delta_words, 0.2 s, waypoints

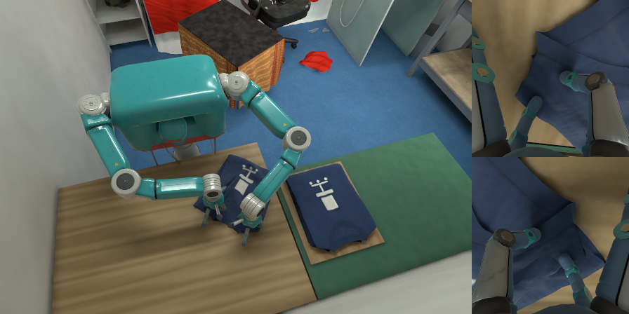R -90 1104 395, -1 100 -2, -89 -1 45, 36, tips 0 -25 123, 96 0 109, 0 25 123, -95 0 109. L 61 1108 322, 0 100 0, -95 0 31, 35, tips 0 25 123, 94 0 111, 0 -24 123, -92 0 112. Base. Camera 1132, 0 86 50, 100 0 0

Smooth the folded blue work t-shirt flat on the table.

R left 1 down 4t500500500i500500500m500500500r498500499 L down 4t500500499i503500497m500500500r497500497 B500500500
